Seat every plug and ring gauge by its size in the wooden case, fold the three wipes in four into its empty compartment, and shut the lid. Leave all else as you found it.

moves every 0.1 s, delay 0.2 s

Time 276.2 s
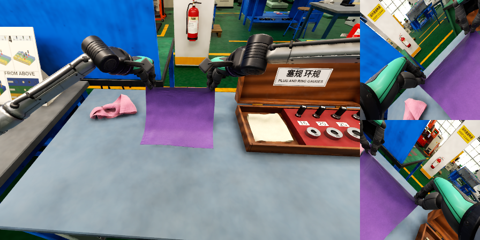C544 R529574366494597525476475594000t515540625i524548625m508549626r490543555l478542550e598512274 L476574369510596524463526411000t514459626i524450626m505451626r490457556l478458551e402556279 E504536

R501500508 L499500508
hold
hold
R502499500 L499499500
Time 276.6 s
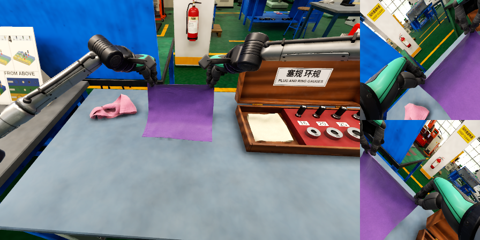C544 R529574372494597525476474594000t515540625i524548625m508549626r490543555l478542550e595513277 L476575375510596524463526411000t514459626i524450626m505451626r490457556l478458551e405556282 E504536

hold
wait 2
R501501499 L499500499
R501503497501500501500 L498502497
R501506493503501501500 L497506495502499500500
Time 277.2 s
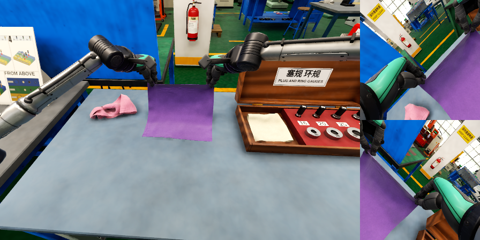C544 R529574372494597525476474594000t515540625i524548625m508549626r490543555l478542550e595513277 L476575375510596525463527411000t514459626i524450626m505451626r490457556l478458551e405557282 E504536

R501509489504501501500 L497509492503499499500
R500512486504502501500 L497512489504500499500
R500514484505502501500e511511495 L497513487505500499500
R500515483505501501500e510510495 L496514486504500498500
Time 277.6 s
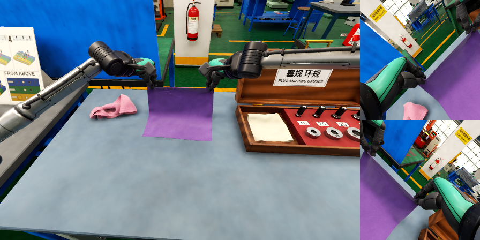C544 R529577369493596528477471593000t515540625i524548625m508549626r490543555l478542550e598515276 L476578373511596527464529411000t514459626i524450626m505451626r490457556l478458551e403558279 E504536

R500515483505501501500 L496514485504500498500
R500514483505501501500 L496513484505500498500
R500514482505501501500 L497514484505500498500
R499513483505501501500 L496514484504499499500
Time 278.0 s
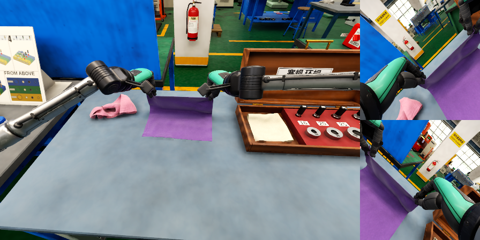C544 R528583362492593535479464591000t515540625i524548625m508549626r490543555l478542550e602520274 L475584367513593533465536413000t514459626i524450626m505451626r490457556l478458551e398562273 E504536

R499514483504501501500 L496514484504499499500
R500513483504501501500 L497513485504500498500
R499512484504501501500 L497512486504500498500
R500512485504501501500 L497511486504500499500
